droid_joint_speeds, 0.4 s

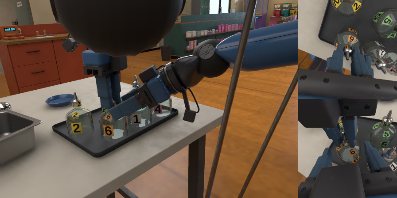R joints -47 -7 85 31 -20 -36, 381 166 89, 45 75 -48, 85 -52 0, 72. L joints -4 -6 107 0 -101 -132, 395 190 100, 0 0 -100, 69 -73 0, 21. Torso joints 802. Base. Camera -109 255 282, 90 -28 -34, -32 -95 -5

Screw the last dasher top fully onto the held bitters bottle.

[0.00, -0.01, 0.01, 0.01, 0.00, -0.01, 0.23, 0.00, 0.00, -0.02, 0.00, 0.02, 0.00, 0.63, 0.000, 0.000, 0.000, 0.000]
